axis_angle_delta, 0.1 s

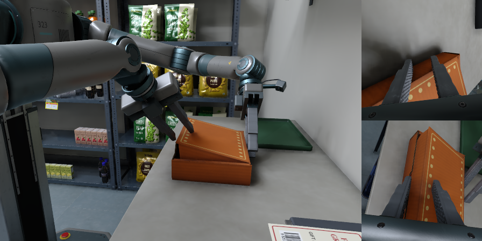R 539 -142 951, 38 57 -73, 89 0 46, 41. L 722 -120 900, 0 -68 -73, 0 -73 68, 36. Base. Camera 635 -774 1166, -14 95 -28, 99 15 0

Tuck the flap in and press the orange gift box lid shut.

right position: -0.5 0.0 -1.3; rotation: -0.14 0.98 0.16 0.3; gripper: 4.0
left position: -0.2 0.0 0.0; rotation: -0.27 0.70 0.66 0.2; gripper: 3.6
base: 0.0 0.0 0.0
